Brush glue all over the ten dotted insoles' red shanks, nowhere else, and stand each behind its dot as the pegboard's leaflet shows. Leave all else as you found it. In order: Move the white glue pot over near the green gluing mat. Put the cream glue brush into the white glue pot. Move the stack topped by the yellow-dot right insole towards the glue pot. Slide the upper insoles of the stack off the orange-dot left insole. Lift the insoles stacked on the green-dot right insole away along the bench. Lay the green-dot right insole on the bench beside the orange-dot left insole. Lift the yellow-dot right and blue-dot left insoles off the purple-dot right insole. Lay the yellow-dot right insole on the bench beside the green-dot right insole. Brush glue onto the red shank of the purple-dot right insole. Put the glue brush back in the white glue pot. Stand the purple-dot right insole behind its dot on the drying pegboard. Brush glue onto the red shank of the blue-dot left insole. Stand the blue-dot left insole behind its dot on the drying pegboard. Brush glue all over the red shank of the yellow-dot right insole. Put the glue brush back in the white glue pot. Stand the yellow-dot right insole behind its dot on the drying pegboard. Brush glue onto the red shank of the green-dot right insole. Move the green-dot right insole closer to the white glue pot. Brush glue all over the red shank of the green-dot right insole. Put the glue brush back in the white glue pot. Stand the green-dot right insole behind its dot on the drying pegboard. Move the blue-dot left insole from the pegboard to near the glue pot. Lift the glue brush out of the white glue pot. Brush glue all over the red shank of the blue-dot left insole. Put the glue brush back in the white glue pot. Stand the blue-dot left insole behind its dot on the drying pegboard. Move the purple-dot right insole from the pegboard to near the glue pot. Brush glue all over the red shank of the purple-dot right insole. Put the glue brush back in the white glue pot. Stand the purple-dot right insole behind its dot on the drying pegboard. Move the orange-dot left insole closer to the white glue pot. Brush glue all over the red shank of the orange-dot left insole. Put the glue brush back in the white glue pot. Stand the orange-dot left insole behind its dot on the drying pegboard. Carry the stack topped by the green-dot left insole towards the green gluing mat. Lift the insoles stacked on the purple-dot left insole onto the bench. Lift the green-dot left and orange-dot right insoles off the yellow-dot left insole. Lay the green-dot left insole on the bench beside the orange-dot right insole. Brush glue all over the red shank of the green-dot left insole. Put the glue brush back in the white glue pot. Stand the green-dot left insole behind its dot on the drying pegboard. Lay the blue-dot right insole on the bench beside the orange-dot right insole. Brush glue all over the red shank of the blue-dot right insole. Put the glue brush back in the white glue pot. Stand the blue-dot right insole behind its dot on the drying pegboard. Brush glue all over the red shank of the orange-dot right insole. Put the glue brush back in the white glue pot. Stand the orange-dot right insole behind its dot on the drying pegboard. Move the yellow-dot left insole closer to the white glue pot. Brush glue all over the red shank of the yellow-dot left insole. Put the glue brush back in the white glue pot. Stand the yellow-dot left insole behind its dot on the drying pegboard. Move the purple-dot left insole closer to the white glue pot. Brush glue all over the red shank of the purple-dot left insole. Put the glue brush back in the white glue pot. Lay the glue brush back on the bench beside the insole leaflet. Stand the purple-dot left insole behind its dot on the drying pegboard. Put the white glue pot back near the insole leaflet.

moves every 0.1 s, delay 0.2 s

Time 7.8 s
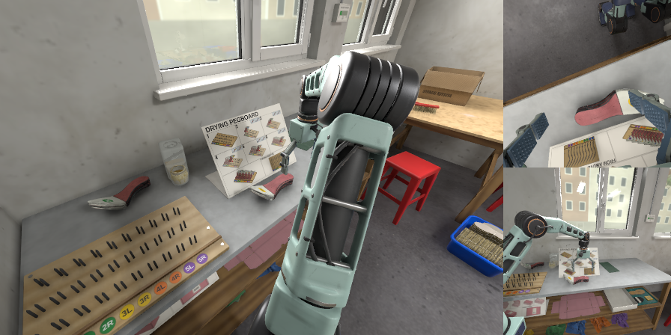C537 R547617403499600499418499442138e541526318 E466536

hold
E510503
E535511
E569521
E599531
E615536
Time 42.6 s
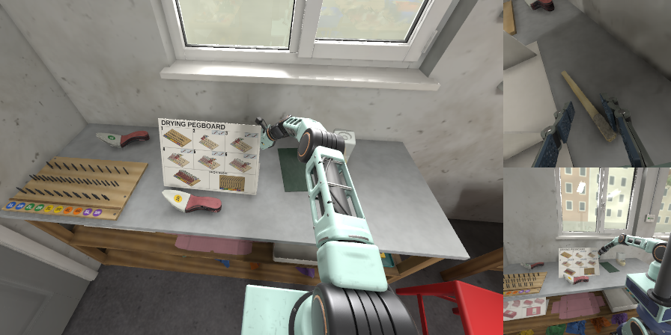C549 R495687438433571524534500594052e548595344 E506549

hold
hold
R500501500
R500502500
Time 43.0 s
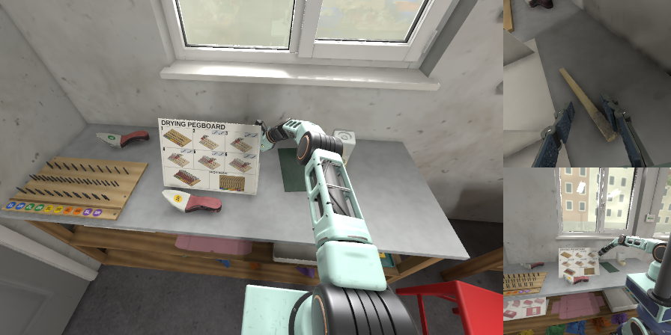C549 R495689438433570525535500594052e548597344 E506549

R500504500
R500505500
R500505500
R500500500
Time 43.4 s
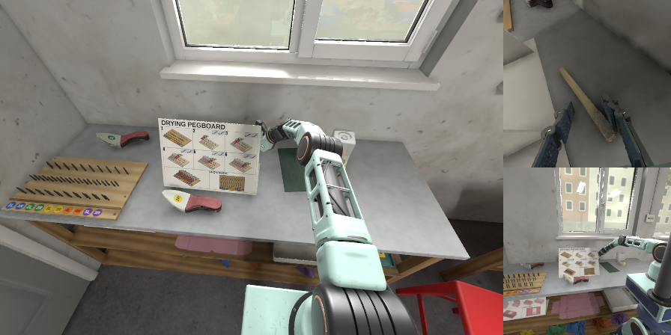C549 R495690438433570525535500594052e548598344 E506549

hold
hold
hold
hold
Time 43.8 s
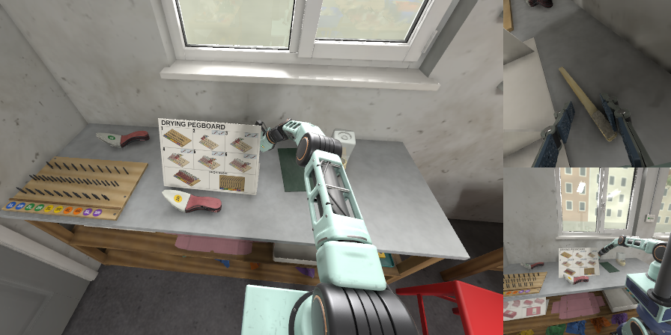C549 R495690438433570524535500594052e548598344 E506549

hold
hold
R500500500500500500460
R500500500500500500460
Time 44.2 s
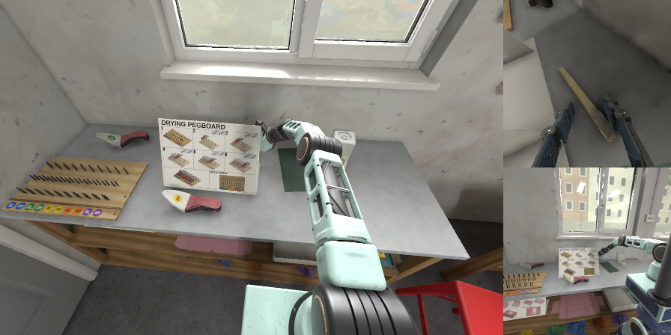C549 R495690438433570525535500594052e548598344 E506549

R500500500500500500460
R500500500500500500469
hold
hold
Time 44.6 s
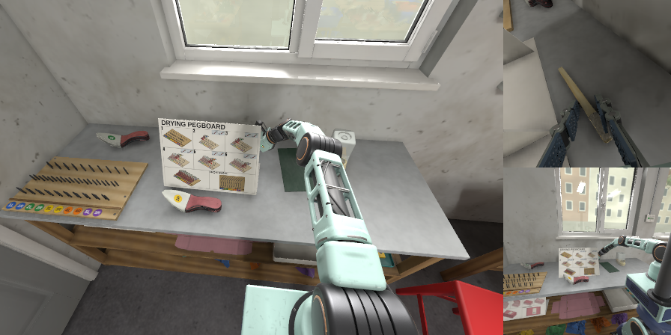C549 R495690438433570525535500594026e548598344 E506549

hold
hold
hold
hold
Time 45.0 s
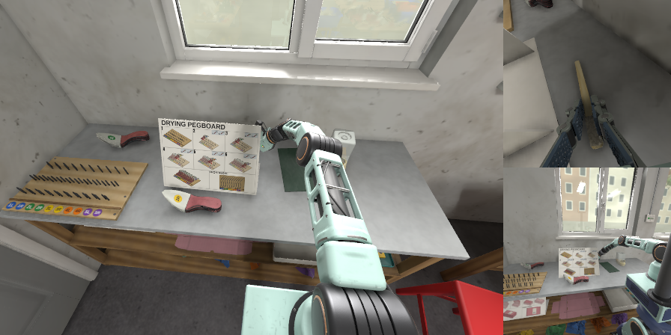C549 R495690438433570525535500594016e548598344 E506549

R499493500
R500485500
R505475501
R511468501
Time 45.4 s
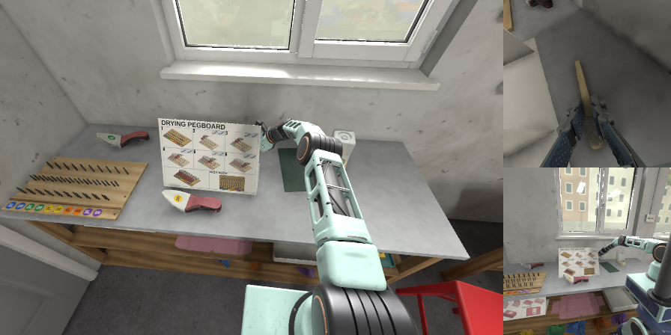C549 R495689438433570525535500594016e548597344 E506549

R517457502500499500500
R520449502
R516444502
R509443501
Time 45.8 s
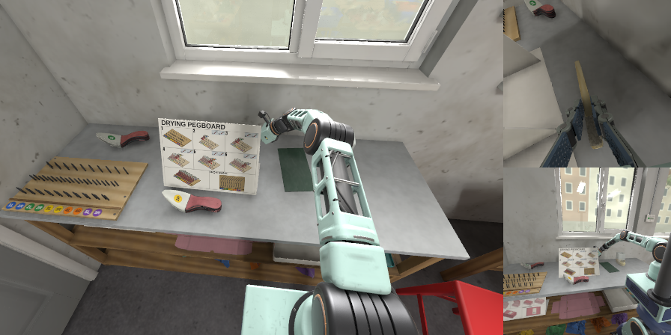C549 R498677439433570525535500594016e551585343 E506549

R500443500
R493442499
R485446497
R480452497
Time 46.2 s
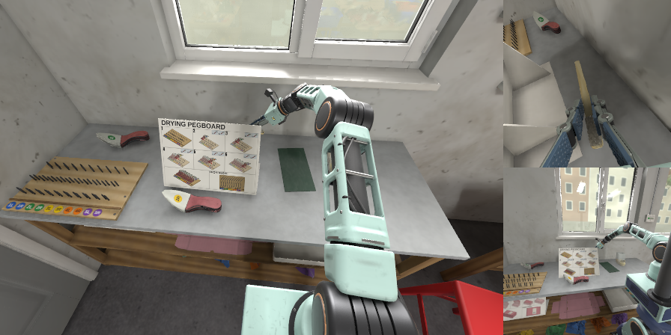C549 R504653440433570525534499594016e553569340 E506549

R481467498
R486481499
R493492499500500500500
hold
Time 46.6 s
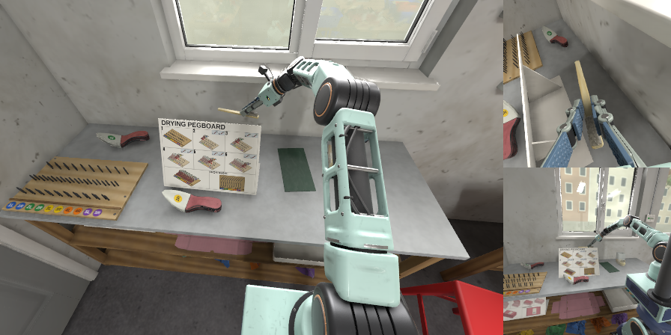C549 R496629439434571524534500594016e549558336 E506549

hold
hold
hold
hold
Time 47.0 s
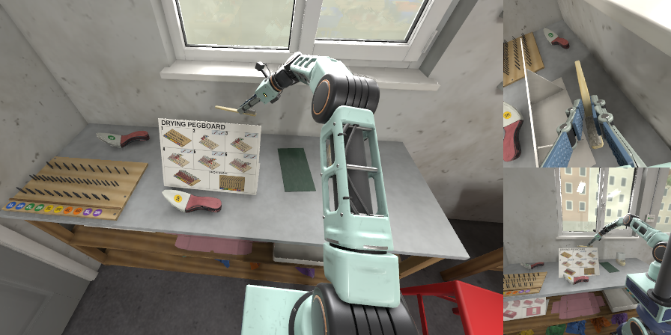C549 R494627438434571524534500594016e547556336 E506549

B500497500
B501490500
B501483500
B501478500
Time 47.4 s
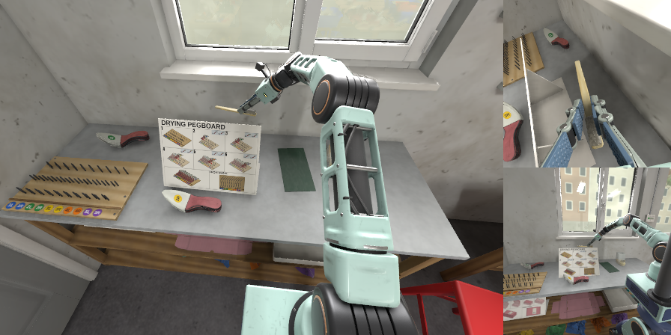C549 R494627438434571524534500594016e548556336 E506549

B501473500
B502469500
B502467500
B502467500
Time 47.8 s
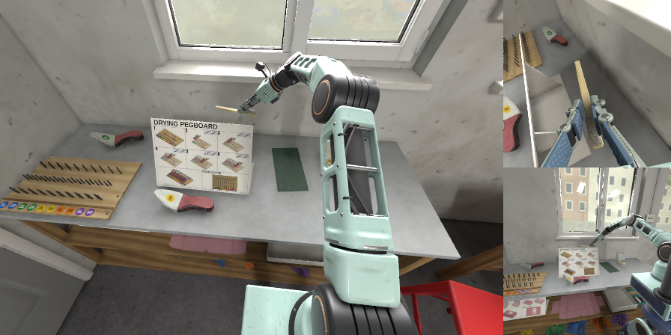C549 R495627438434571524534500594016e548556336 E506549

B502467500
B502470500
B502472500
B501477500
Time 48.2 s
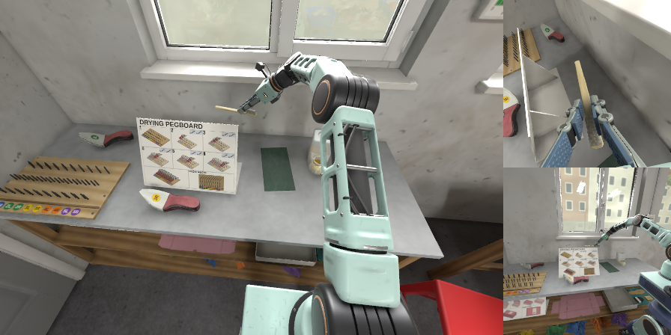C549 R494627438434571524534500594016e547556336 E506549

B501483500
B501490500
hold
hold
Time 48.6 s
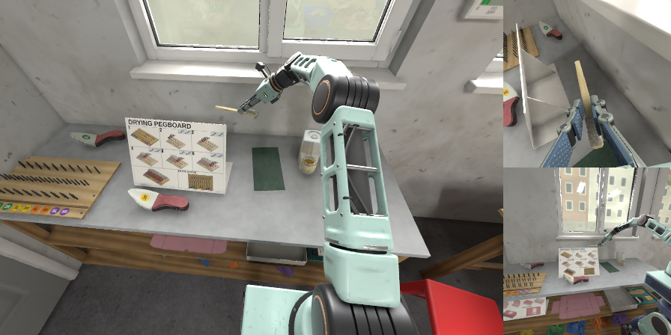C549 R494627438434571524534500594016e547556336 E506549

hold
hold
hold
R501505493500496496500
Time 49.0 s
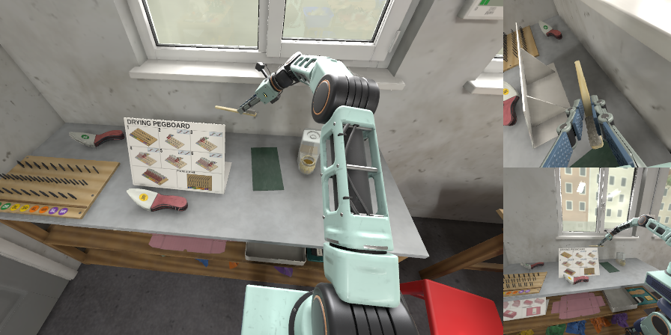C549 R494627438434571524534500594016e548556336 E506549

R503512485501492491500
R506521473501485485500
R510529463501479480500
R513532459500476477500
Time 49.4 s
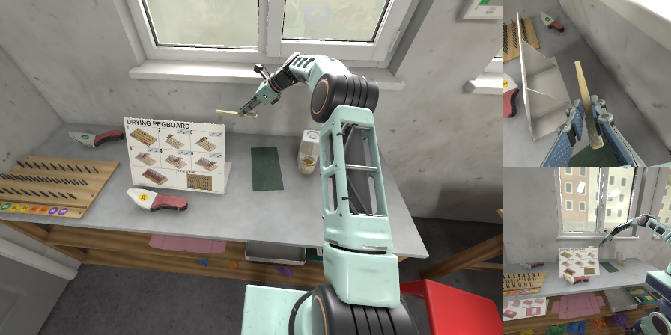C549 R495630435437575521528497596016e546555335 E506549

R516530458500474477500
R519527459499472479500
R521525459498471480500
R522522462498471482500
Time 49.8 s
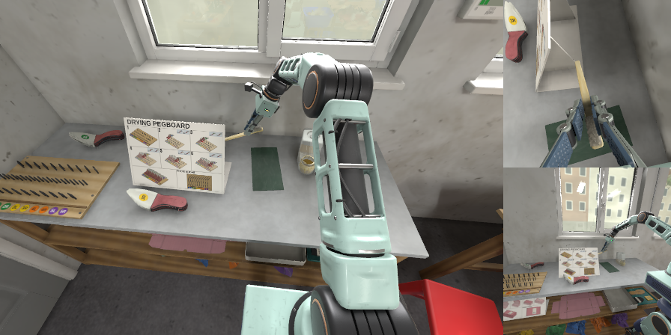C549 R501643418459591505492491599016e540549332 E506549

R524519463497471483500
R525516465496470484500
R524513468496470484500
R524511470495469485500
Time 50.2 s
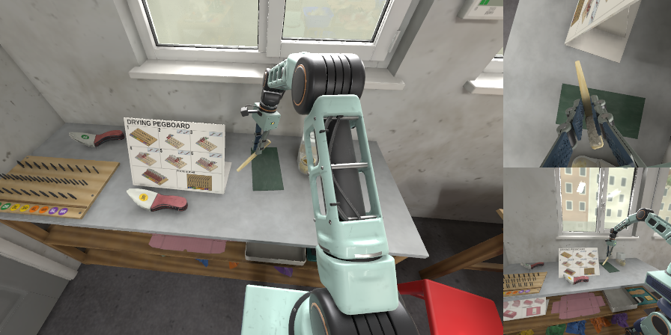C549 R511653401486599491449500586016e534545329 E506549

R524509472495469486500
R524508475494469487500
R524506477493468488500
R522505480492469488500
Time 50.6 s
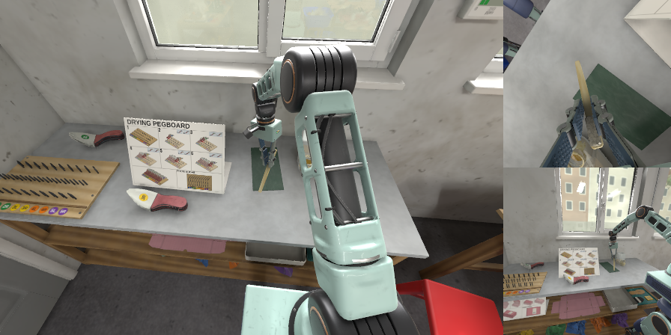C549 R522658388513598485417519553016e529541326 E506549

R520505482492469489500
R518504484491469490500
R517503486491469490500
R516504489490470490500
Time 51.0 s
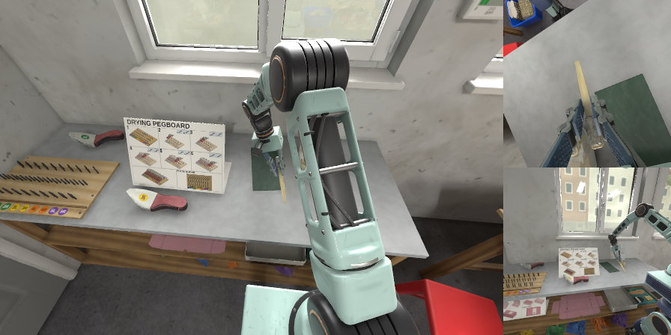C549 R531660380534593487407535513016e524539323 E506549

R513504490490470490500
R512504491489470491500
R510505493489469491500
R507506494489470491500e494500498
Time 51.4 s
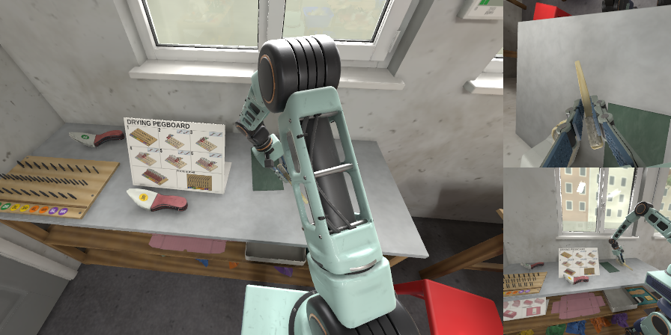C549 R539662374554584496422547459016e520537320 E506549

R504506495488470491500e494500498
R503507496487470492500
R501509496487471492500
R499510495487471492500
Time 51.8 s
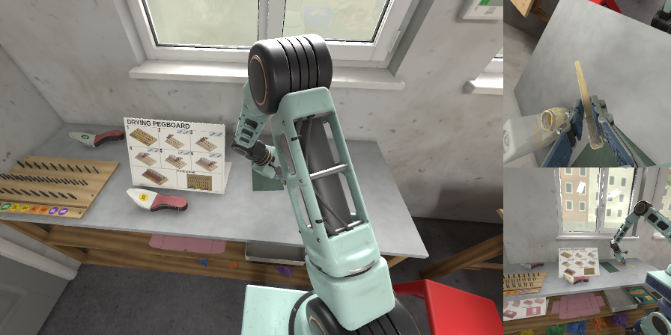C549 R543664371563577510458545421016e517537319 E506549

R497512495487470491500
R495513495487471492500
R493515494487471492500
R492518493486471492500
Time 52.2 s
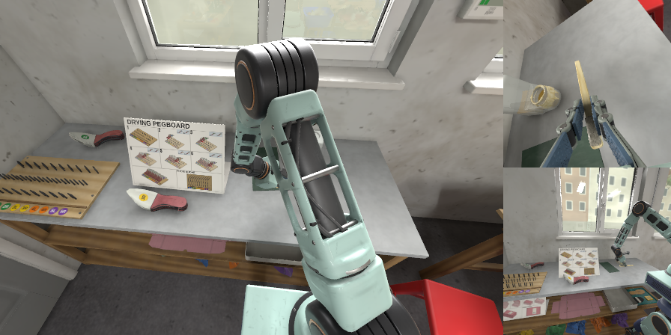C549 R543669369565572525504529404016e512538318 E506549

R491519493487473492500
R493517495490479494500
R494512496494487496500
R497506497497494498500
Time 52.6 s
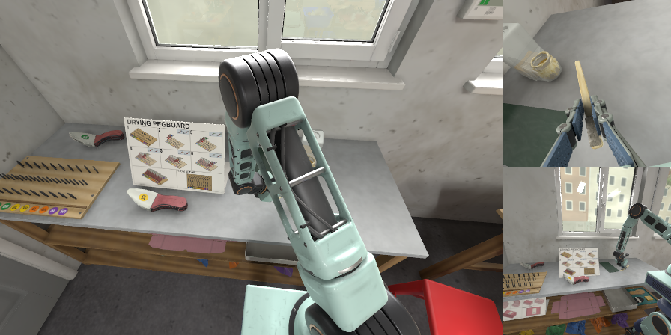C549 R540677366560571538547507412016e507542318 E506549

R499501499499498500500
hold
hold
R500505501
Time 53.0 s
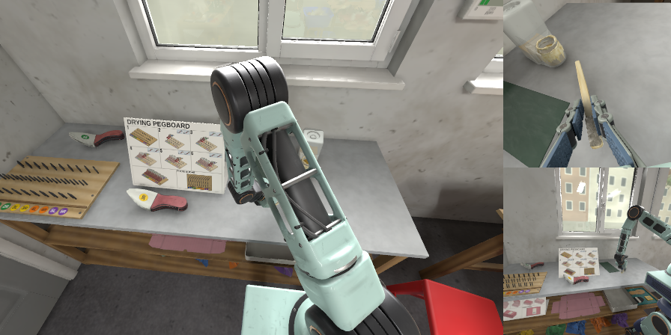C549 R538680365558571541558500419016e505544318 E506549

R500510501
R500515500
R499516500
R500515500
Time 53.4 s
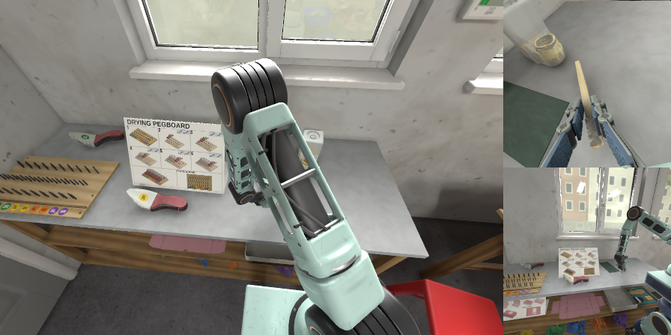C549 R539682365558571541558500418016e504546319 E506549

R500511500
R500506500
hold
hold
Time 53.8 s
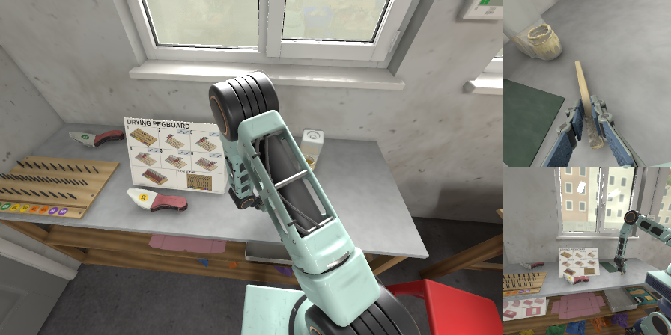C549 R539688365558571541558500418016e502552322 E506549

hold
R500501499
R500503500
R500504500
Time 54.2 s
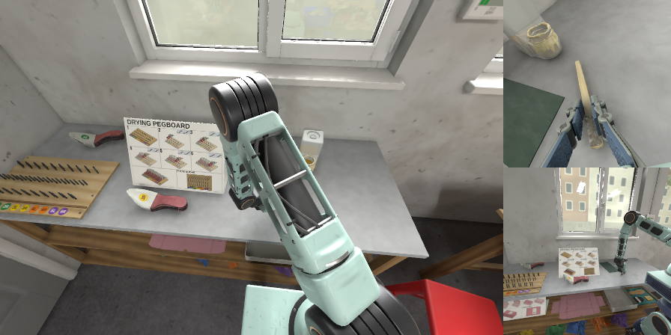C549 R539689365557571541558500418016e502552322 E506549

R500504500
R500500500
hold
hold
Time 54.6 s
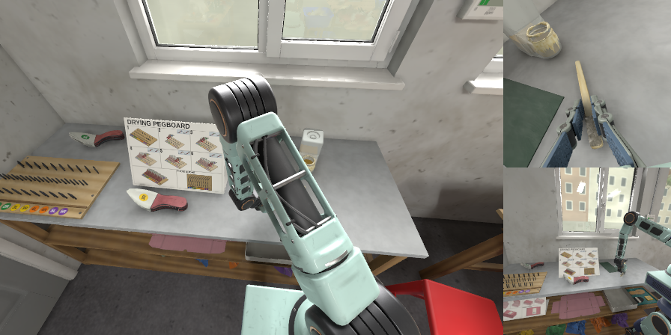C549 R539689365558571541558500418016e501553323 E506549

hold
hold
hold
R499499500
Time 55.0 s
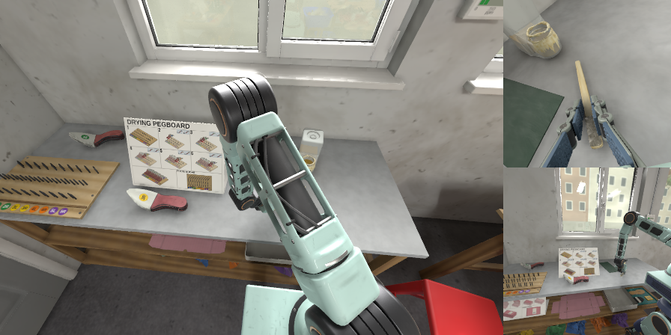C549 R539689365558571541558500419016e502553322 E506549

R499499500500500500514
hold
hold
hold
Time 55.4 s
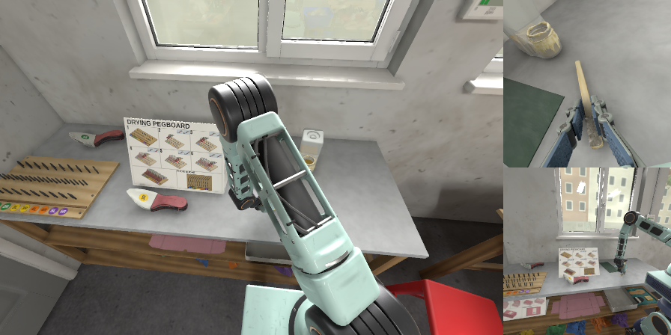C549 R538689365557571541558500418016e502552322 E506549

R500498500
R500490500
R501482500499500501540
R505477502495500506500
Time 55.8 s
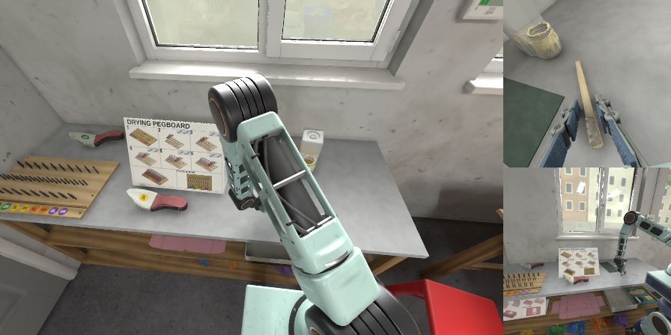C549 R538689365558571541558500419030e502552322 E506549

R509478505491500512500
R512485507488500517500
R513494507486500520500
R513497508485500521500
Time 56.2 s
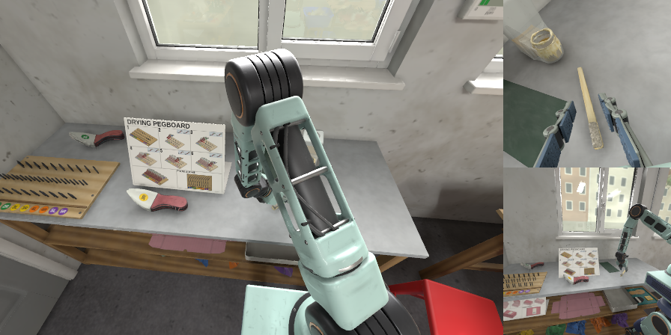C549 R540680366551579536558500419053e512540319 E506549

R513497509486500520500e575494503
R513497509487500520500e576503502
R513498508486500521500e578513501
R514498508484500523500e582525501
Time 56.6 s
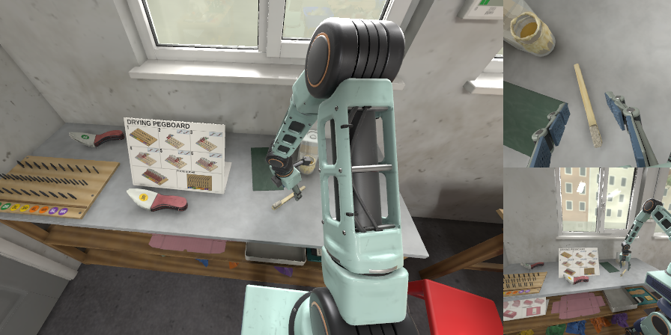C549 R545678369525596516558499419070e541532320 E506549

R515497509482500526500e583540502
R515496510481500528500e574554504
R515496510481501529500e558564507
R514497509482501528500
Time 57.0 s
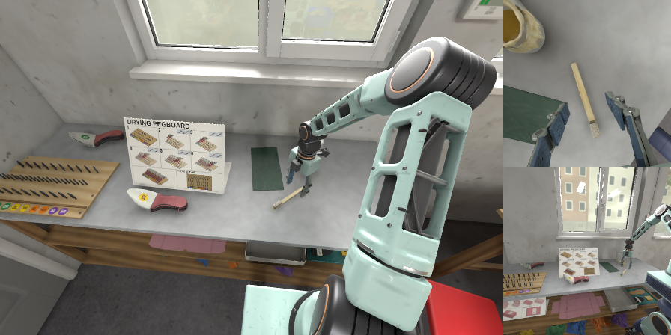C549 R550676374492599493558499419070e574542321 E506549

R513497508483500526500
R509498505487500519500
R505499502492500512500
R502500500496500506500
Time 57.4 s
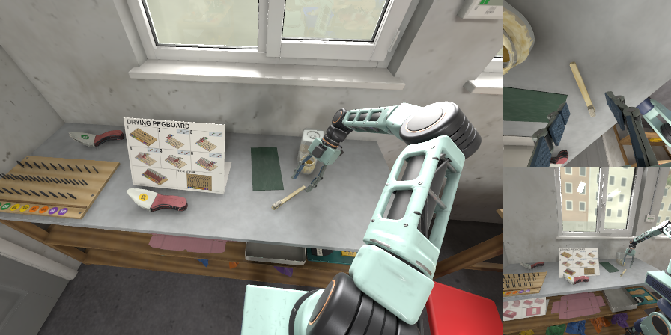C549 R556674378458586470558500419070e592570326 E506549

hold
R499501499499500500500
hold
hold
